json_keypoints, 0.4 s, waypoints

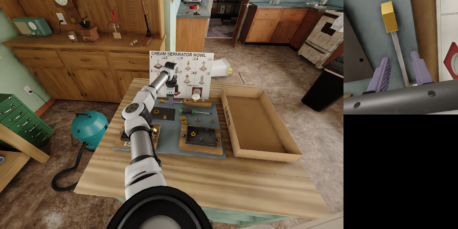R 904 -152 36, 0 0 -100, 96 -29 0, 36. Base. Camera 248 -17 608, 67 -14 -73, -21 -98 0
{"arm": {"points": [903.3, -152.3, 156.0, 876.8, -144.2, 36.0, 930.4, -160.5, 36.1]}, "base": [0.0, 0.0, 0.000]}

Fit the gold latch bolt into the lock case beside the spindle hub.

{"arm": {"points": [903.2, -152.0, 142.2, 876.6, -143.8, 22.1, 930.3, -160.1, 22.2]}, "base": [-0.2, 0.1, 0.000]}
